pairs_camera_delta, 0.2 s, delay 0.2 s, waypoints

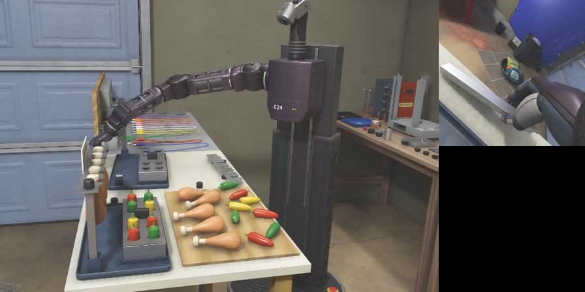R -462 56 1620, -3 95 30, -97 4 -23, 12, tips 12 26 104, 20 51 106, 5 51 105, -8 33 52, -17 33 47. Base. Camera 535, 2 -96 -27

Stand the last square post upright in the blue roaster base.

position x=+19 y=-48 z=-39 rotation rx=+15.6 ry=-16.6 rz=+1.6 grip=-12 thumb thumb_x=+2 thumb_y=+18 thumb_z=-6 index index_x=-2 index_y=-11 index_z=-4 middle middle_x=+0 middle_y=-6 middle_z=-3 ring ring_x=+0 ring_y=+0 ring_z=-2 little little_x=+0 little_y=+0 little_z=-1 | base forward=+0 left=+0 turn_left=+0.0
